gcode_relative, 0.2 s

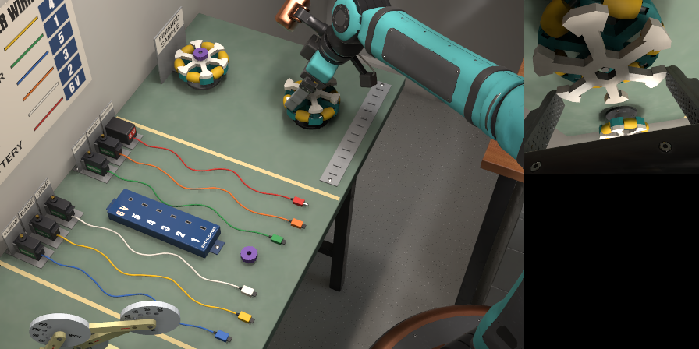R 602 -143 81, 45 12 -88, -27 96 0, 102. Camera -41 738 1164, 41 -47 -78, -78 -63 -2

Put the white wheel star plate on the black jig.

G91 G1 X-0.4 Y-0.4 Z-5.0 A0.0 B0.0 C0.0 S92.2
